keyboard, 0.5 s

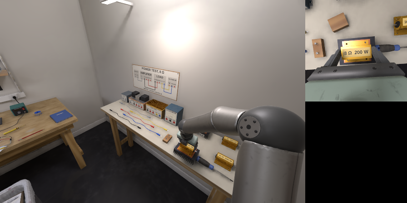R 228 591 521, 26 91 32, 77 0 -64, 90. Base. Camera 684, 0 47 88, 100 0 0

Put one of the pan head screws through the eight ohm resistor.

> f2 s1 z16
